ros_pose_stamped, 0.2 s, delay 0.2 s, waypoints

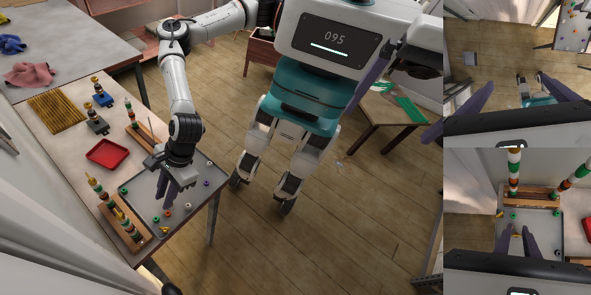R 631 -224 66, 34 -12 -93, -33 -94 0, 27. L 380 159 393, 0 0 -100, 0 -100 0, 128. Base. Camera 802 9 667, -56 -25 -79, -49 87 8
right_pose: {position: {x: 0.6314, y: -0.2243, z: 0.0661}, orientation: {x: 0.969, y: -0.164, z: 0.181, w: 0.031}}
right_gripper: {position: 0.0275}
left_pose: {position: {x: 0.3800, y: 0.1593, z: 0.3935}, orientation: {x: -1.000, y: -0.001, z: -0.001, w: 0.000}}
left_gripper: {position: 0.1280}
base: {forward: 0.0000, left: 0.0000, turn_left: 0.000}

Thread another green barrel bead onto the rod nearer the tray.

right_pose: {position: {x: 0.6615, y: -0.2182, z: 0.0663}, orientation: {x: 0.967, y: -0.168, z: 0.189, w: 0.033}}
left_pose: {position: {x: 0.3802, y: 0.1590, z: 0.3931}, orientation: {x: -1.000, y: -0.001, z: 0.000, w: 0.000}}
